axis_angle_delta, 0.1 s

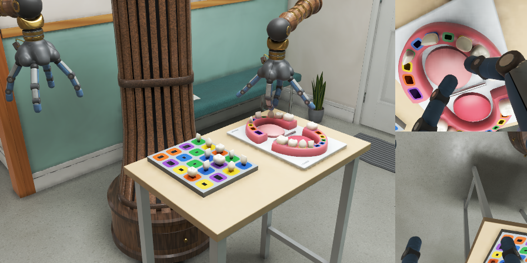R 556 -376 232, 0 0 -100, 0 100 0, 195, tips 0 -110 179, 109 0 179, 0 109 179, -109 0 179. L 462 424 105, 0 0 -100, -80 60 0, 20, tips 0 19 179, 143 0 160, 0 -20 178, -146 0 157. Base. Camera 1859 -43 689, -89 11 -43, 13 99 -2

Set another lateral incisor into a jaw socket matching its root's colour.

right position: 0.0 0.0 0.0; rotation: 0.97 -0.25 0.04 0.1
left position: 1.4 -4.4 0.2; rotation: 0.00 0.03 -1.00 2.6; gripper: 0.9; thumb: 0.0 -0.3 -0.2; index: 0.1 0.0 -0.2; middle: 0.0 0.5 -0.2; ring: 0.2 0.0 0.1
base: 0.0 0.0 0.0
